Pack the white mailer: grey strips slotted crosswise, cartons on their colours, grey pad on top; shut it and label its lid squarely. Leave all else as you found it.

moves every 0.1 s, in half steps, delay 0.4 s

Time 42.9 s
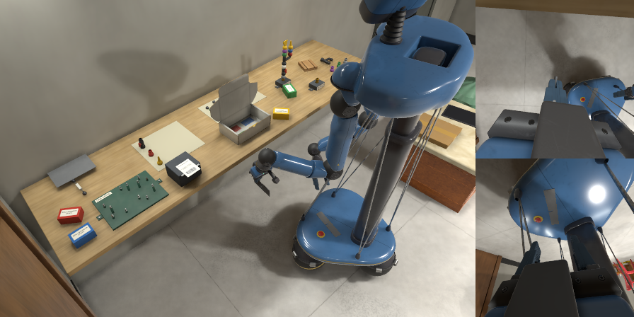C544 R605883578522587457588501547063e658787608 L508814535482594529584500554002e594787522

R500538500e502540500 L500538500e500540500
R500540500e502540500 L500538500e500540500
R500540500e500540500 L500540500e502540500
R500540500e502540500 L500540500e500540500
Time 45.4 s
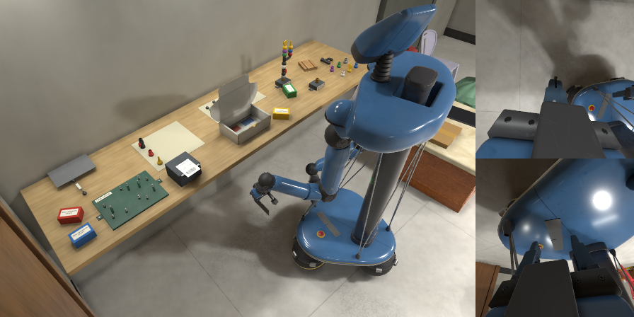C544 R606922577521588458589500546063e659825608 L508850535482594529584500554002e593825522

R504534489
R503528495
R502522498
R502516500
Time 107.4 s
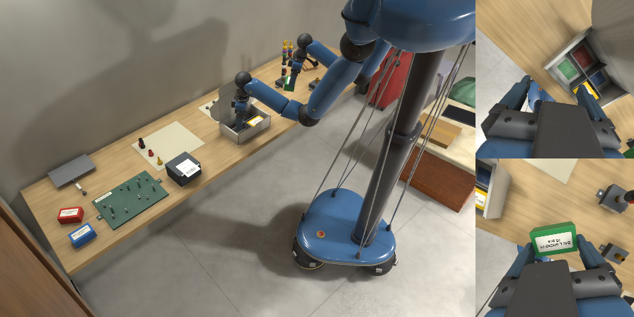C544 R561749651480598506523499597085e639723617 L488756573492600502506498600094e561718537

L459500396498438500500
L462500393498440498500
L468500390498440500500
L475500389498438500500
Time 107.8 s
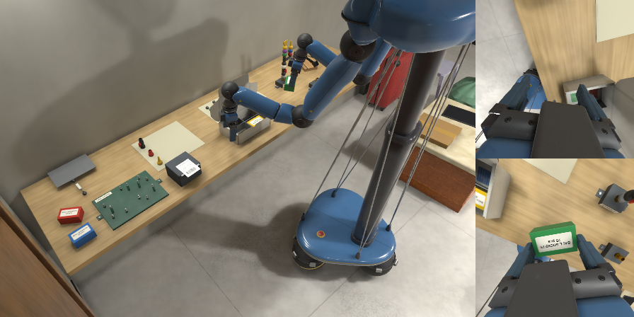C544 R561749651480598506523499597085e639723617 L476756552493600498459499591094e554716532

L481498387498438500500
L487498384498440500500
L493498383496440501500
L501498382496438499500
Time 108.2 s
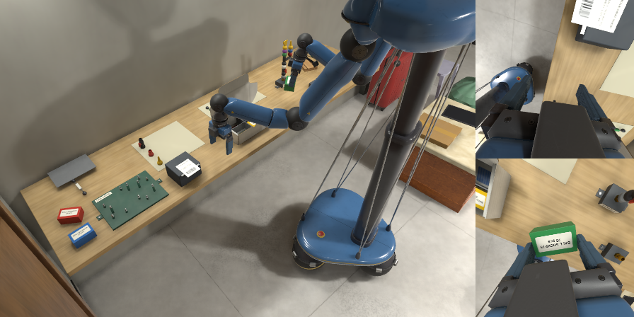C544 R561749651480598506523499597085e640723617 L468757528496600495422500562094e548713524

L507498382498438498500
L513498381498440500500
L519496382496440501500
L525496383496440501500
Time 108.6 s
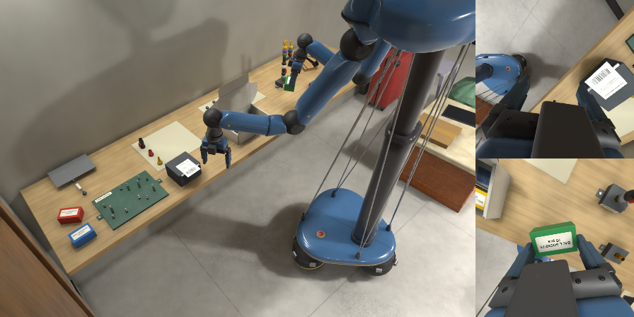C544 R561749651480598506523499597085e640723617 L465756502499600492402501520094e543710515

L530496386496440501500
L532496394496444499500
L530496414496456499500
L523498440498468500500
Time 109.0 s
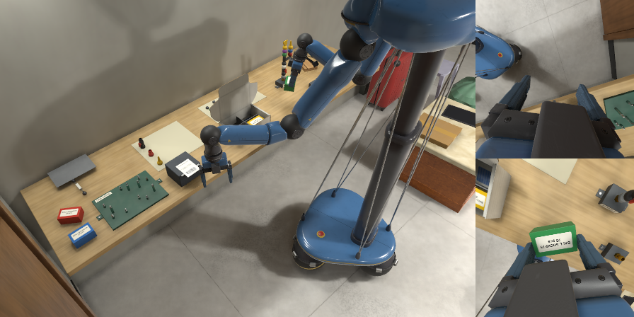C544 R561749651480598506523499597085e640723617 L469756476504600491404501472094e542707504

L514498467498482500500
L505498487498494500500
hold
L500500502500500500500
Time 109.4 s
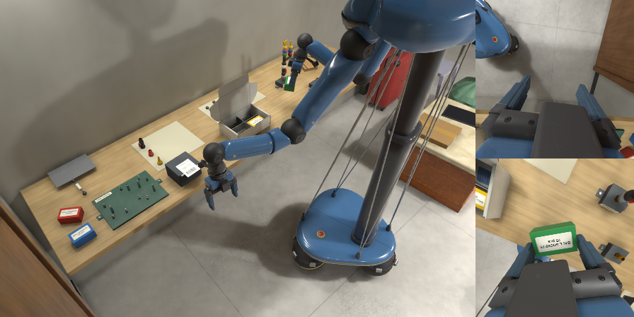C544 R561749651480598506523499597085e640723617 L475755455508599491421501438094e542705495

hold
L500498500
hold
B500502499
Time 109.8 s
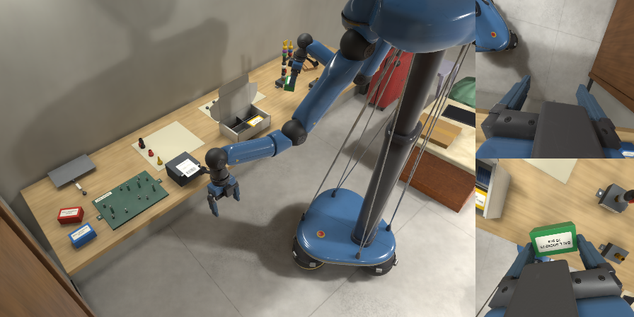C544 R561749651480598506523499597085e640723617 L476755452508599491425500434094e542704495

B500506497
B500510495
B500514493
B501518490
B501522488
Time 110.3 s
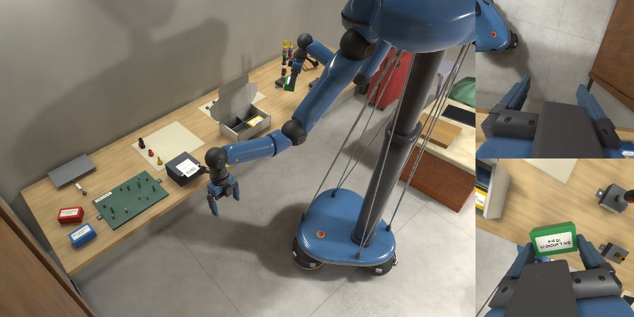C544 R561749651480598506523499597085e639723616 L475755452508599491425500434094e541704494

B501526487
B501529485
B501532483
B501535481
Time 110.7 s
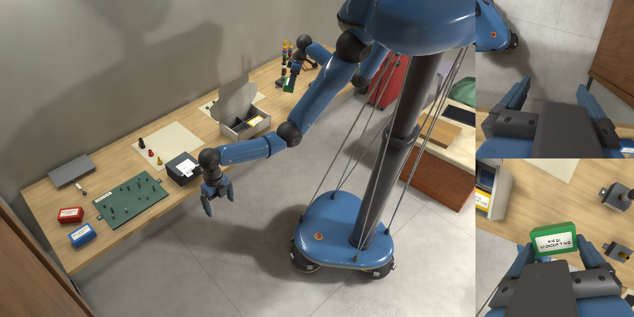C544 R559749647480598507526499597085e636723610 L468755451508599491423500436094e534704491

B501538480
B501542478
B502545477
B502546475
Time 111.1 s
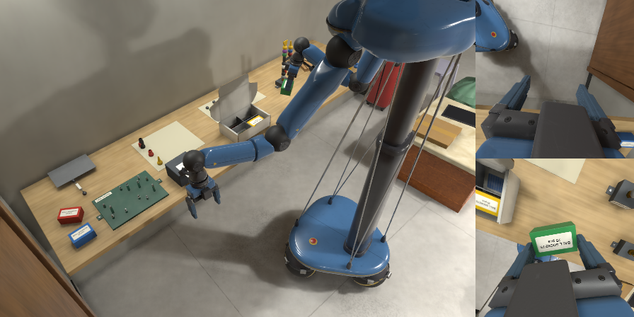C544 R555749640481598508531499595085e630723599 L454755449507599490420500440094e522704486

B502548474
B502550473
B502552473
B502553472
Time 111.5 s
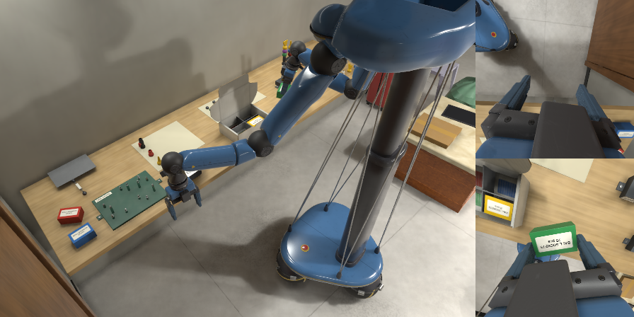C544 R549749631481598509538499593085e621723585 L434755448506599490416500446094e505704480

B502554472
B502555471
B503556471
B503556470
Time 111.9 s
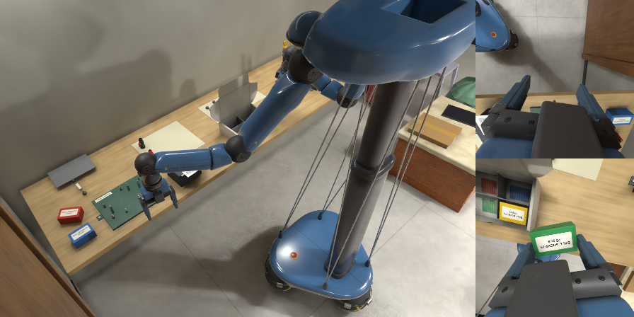C544 R541749622482598510545499589085e609723569 L411755448506599489411500454094e485704474

B502555471
B502555471
B502554471
B502553472
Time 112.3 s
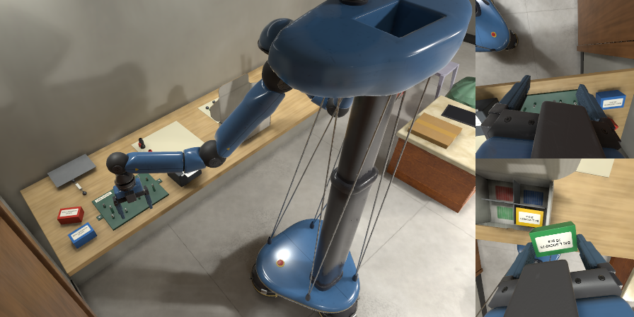C544 R531749611483598512553499585085e594723554 L386755451505599489408500462094e462704470

B502551473
B502550474
R500500502 B502548474
B502546476
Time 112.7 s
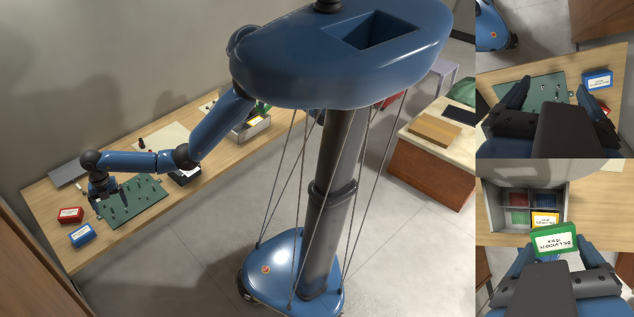C544 R521749603484598514561499580085e579723539 L362755455504599489405500470094e440704468

B502544477
B502541479
B501538480
B501535481
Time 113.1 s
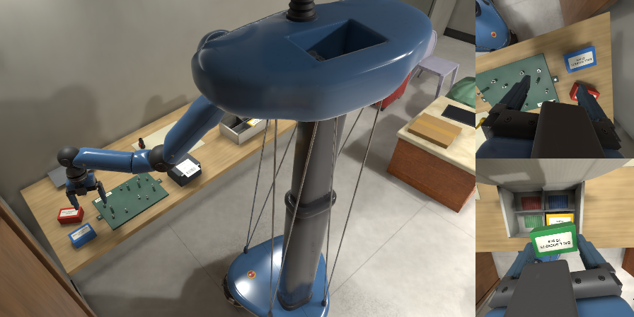C544 R511749596486598515567499574085e564723528 L341755462503599488402500478094e419704468

B501532483
B501528485
B500524487
B500521489
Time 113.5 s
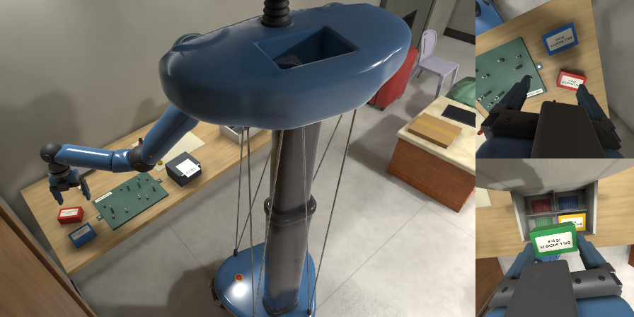C544 R503749591487598516571499570085e551723520 L325755468502599488401500484094e403704469

B501517491
B501513493
B500509495
B500505497
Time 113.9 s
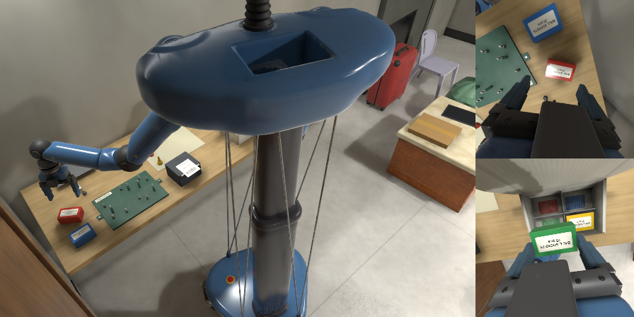C544 R498749588487598516574499567085e543723515 L314755472502599488401500488094e393704470

hold
hold
hold
hold
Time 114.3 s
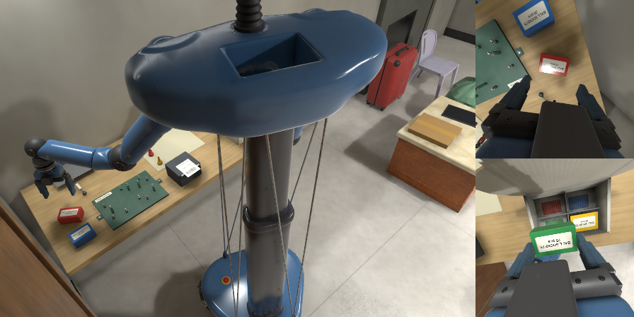C544 R496749587488598516575499566085e539723513 L310755474501599488401500490094e389704471

hold
hold
R500510498498500498500
R503522495493500495500
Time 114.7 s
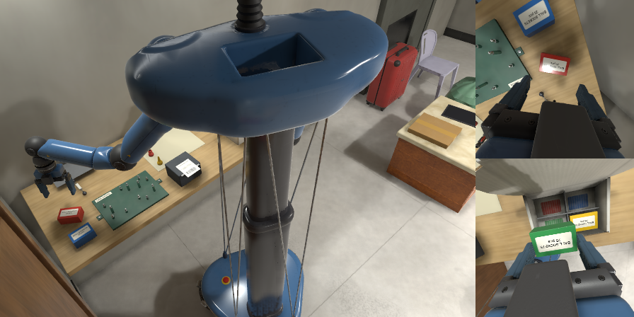C544 R496749587487598516575499566085e540723513 L311755474501599488401500490094e389704471

R503528495493500495500
R503528495493500495500
R503522495493500495500
R502512498
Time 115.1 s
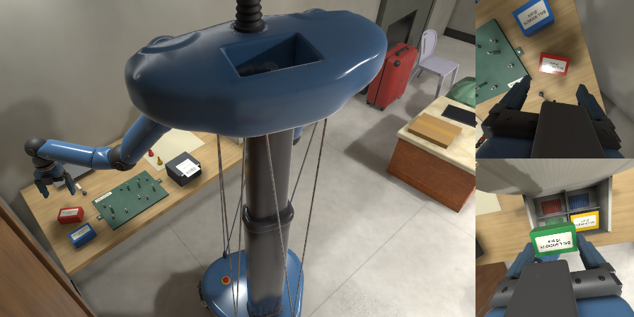C544 R496751586489598514575499566085e539723514 L311755474501599488401500490094e389704471

hold
hold
hold
hold
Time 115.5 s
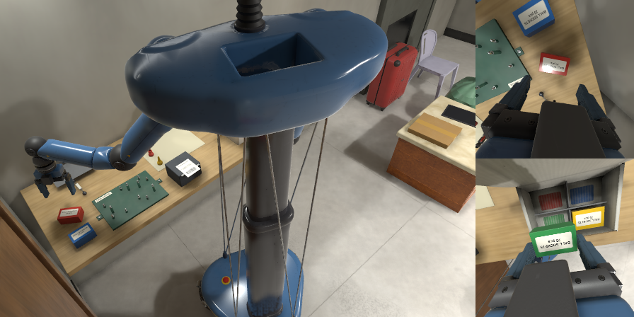C544 R497756586492599509575500566085e539723514 L311755474501599488401500490094e389704471

hold
R499502504
R497508507498502500500
R496518511
R495528513
R494540511
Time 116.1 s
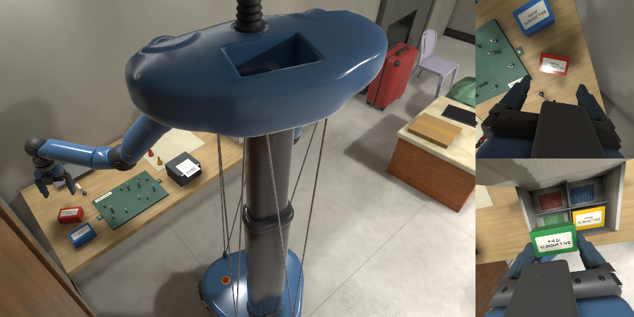C544 R496757586492599510575500566085e539723514 L311755474501599488401500490094e389704471

R493548507500500498500
R496548503
R500542502
R502534500
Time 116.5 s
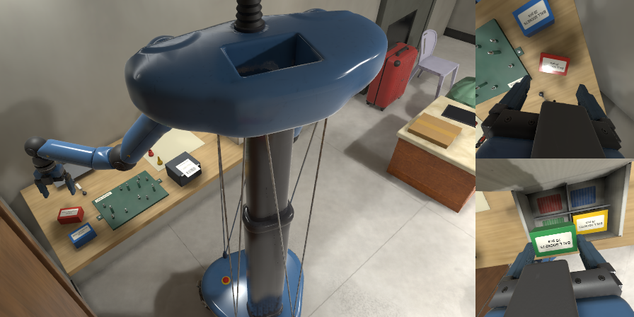C544 R495763589492599509576500565085e538722516 L311755474501599488401500490094e389704471

R500524500
R500514498
R500508500500500502505
hold
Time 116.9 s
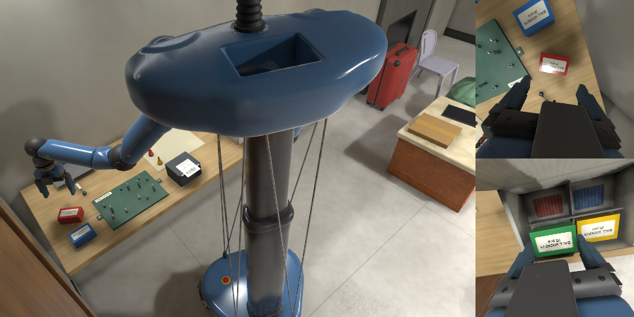C544 R495773589493599508576500565085e538722515 L311755474501599488401500490094e389704471

hold
hold
hold
hold
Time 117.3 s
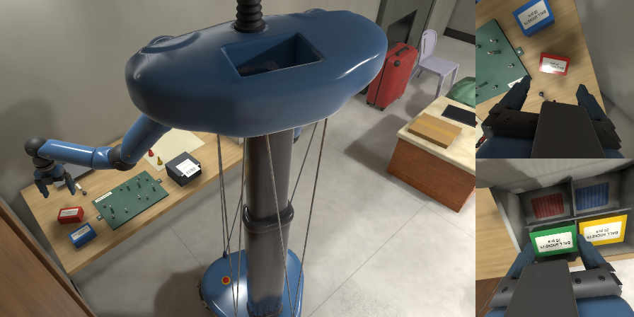C544 R495775589492599508576500565085e539722515 L311755474501599488401500490094e389704471

R502492498 L502510500
R502480498 L502522498
R503462495 L503528495
R507446494500500500504 L503528495
R517432493500502500500 L502522498
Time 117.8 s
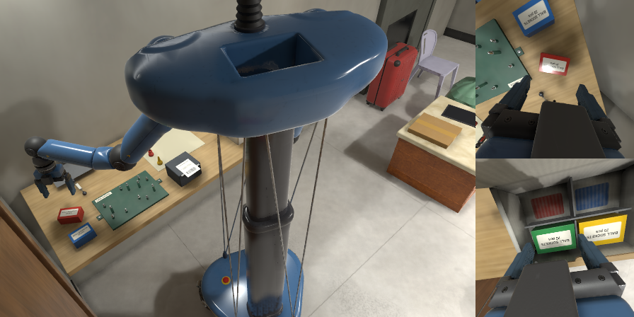C544 R495775589492599508576501565090e539722515 L311755474501599488401500490094e389704471

R527424494502506500500 L502512498
R550430504504514501500 L502504500
R573440518507522505500
R596450530509530506500
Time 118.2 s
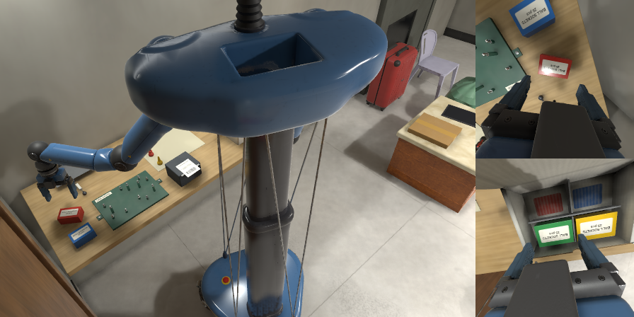C544 R496765588492599509576500565092e539723514 L311762474501599488401500490094e390705471

R609458533509536504500
R606464530509534504500
R590470523511530504500
R562480514508522500500
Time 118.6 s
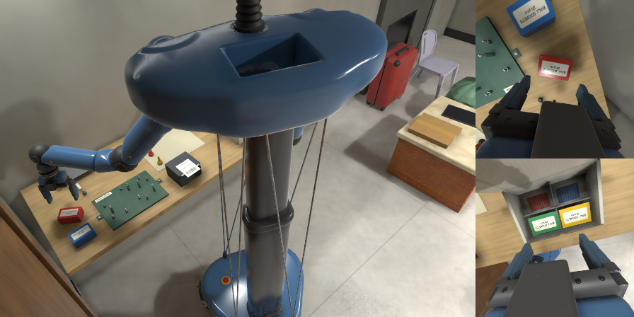C544 R509750590491599514584500555094e543723513 L311763473501599488401500490094e390705471

R536488507504512499500
R517494503
hold
hold
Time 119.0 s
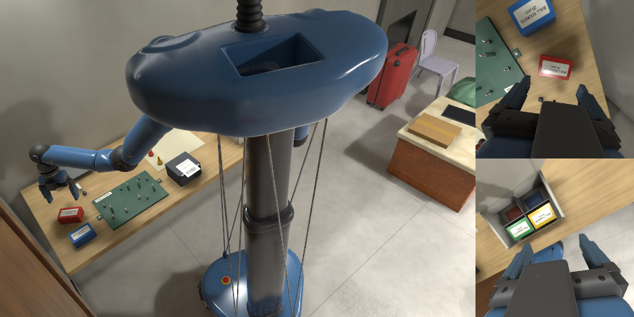C544 R530743596492597523594500533094e547724513 L312763474501599488401500490094e390705471

hold
hold
R500500500 L500506498
L501516496
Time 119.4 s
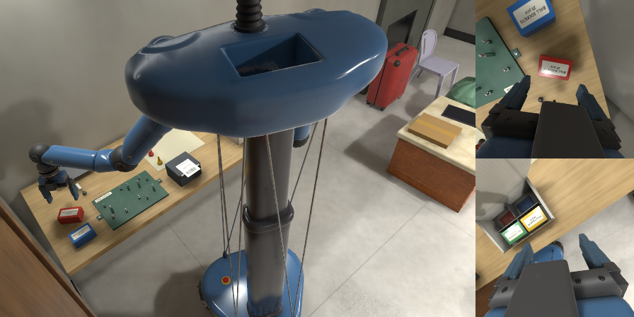C544 R533742597493597525595500530094e547724513 L311763474501599488401500490094e390705471

L501528496
L503540495
L503544493
L502542491
L501536494
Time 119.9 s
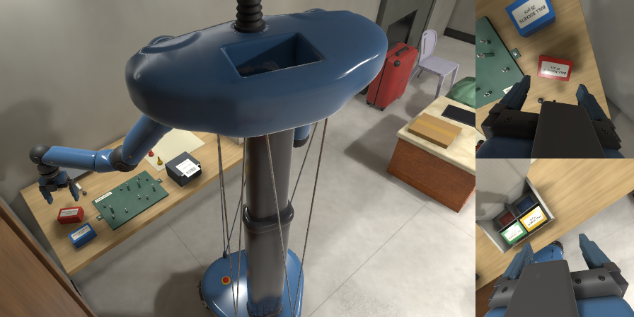C544 R533742597493597525595499530094e547724513 L312765473501599488401500490094e390705470

L501528496
L502518498
L500512498
L500506498
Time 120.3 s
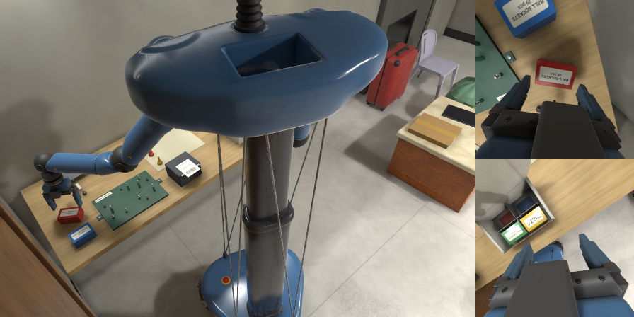C544 R533742597493597525595499530094e547724513 L312775472501599488401500490094e390705470

hold
L500500500500500500497
hold
hold
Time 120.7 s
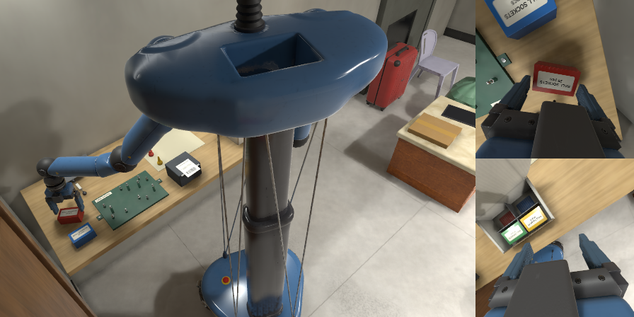C544 R533742597493597525595499530094e547724513 L312779471501599488401500490094e389705470

L500498500500500500497
hold
L500500500500500500497
hold
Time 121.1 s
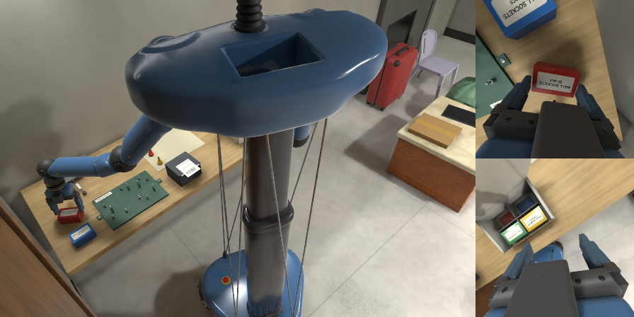C544 R533742597493597525595499530094e547724513 L312779471501599488401500490091e389705470

L500500500500500500497
hold
hold
hold
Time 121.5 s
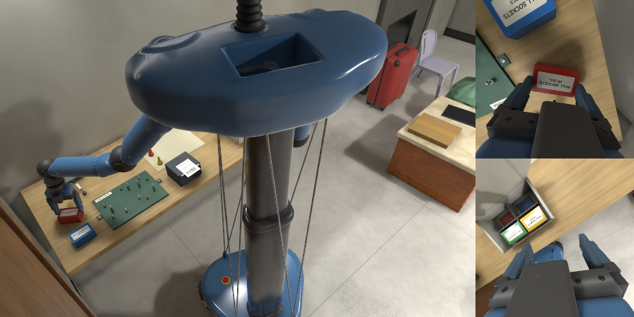C544 R533742597493597525595499530094e547724513 L312779471501599488401500490085e389705470

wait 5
L500490500
L500478500
L500458500
L502442502
L505436513500502500500
L508440529500508500500
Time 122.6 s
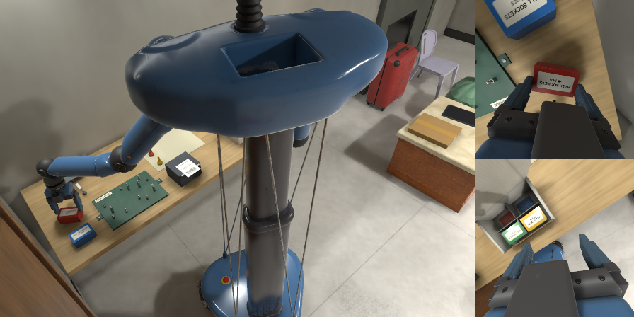C544 R533742597493597525595499530094e547724513 L312777471501599488401500490085e390705470

L513454554498516500500
L521470582498522502500
L529486604500528502500
L538494617500534502500
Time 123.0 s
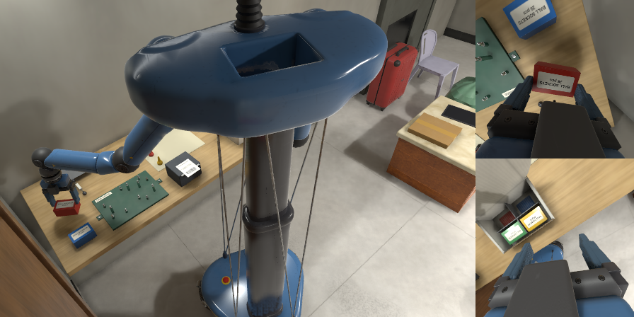C544 R533742597493597525595499530094e547724513 L313764474501599488400500493085e392707471

L547496621500536502500
L552496618502536502500
L560494614503536504500
L567494611503536504500
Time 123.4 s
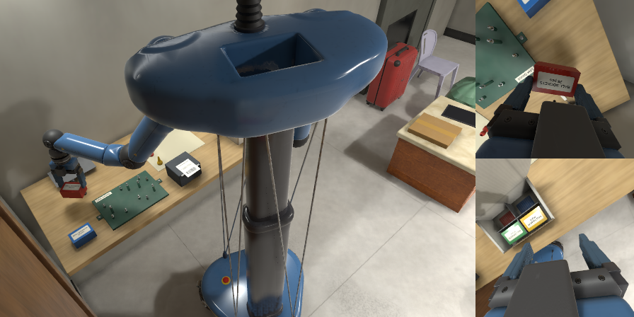C544 R533742597493597525595499530094e547724513 L319759496496599488401498514085e397709479

L574494605500536502500
L577494601500536502500
L585494597502536502500
L592494592502536502500
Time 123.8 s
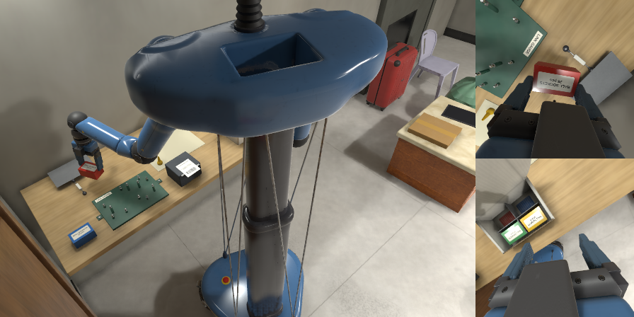C544 R533742597493597525595499530094e547724513 L332759522491599491409495541085e406712487

L597494585502536502500
L600492580502536502500
L606492572502538502500
L612490567502538502500
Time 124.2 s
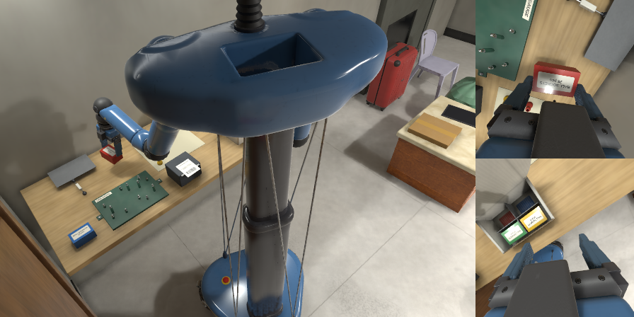C544 R533742597493597525595499530094e547724513 L351757543487599494424494564085e416715493

L616490558502538502500
L619490552504538501500
L621492543504540501500
L624490536502540502500
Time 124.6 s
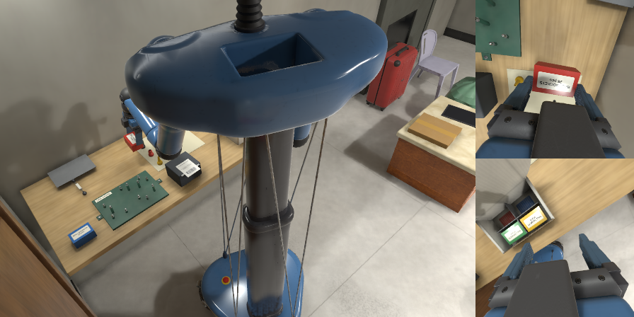C544 R533742597493597525595499530094e547724513 L375756560484599500445491583085e426717495

L626488528502540502500
L626488519502540502500
L629488511502540502500
L629488502504540499500
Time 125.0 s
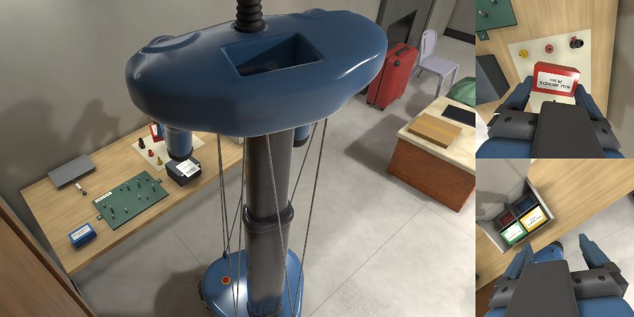C544 R533742597493597525595499530094e547724513 L401754570483598507473489596085e436719494

L629486492504542499500
L627486482504544499500
L624488479502542502500
L618490480502542502500
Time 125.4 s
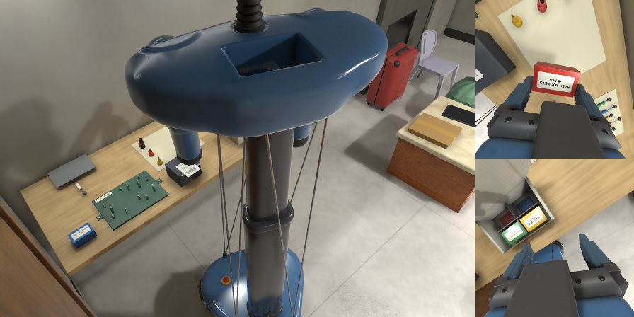C544 R533742597493597525595499530094e547724513 L430751573485598514504486599085e445721490

L604498501500540500500
L589510529496536501500
L572522565490534502500
L559528592489532504500
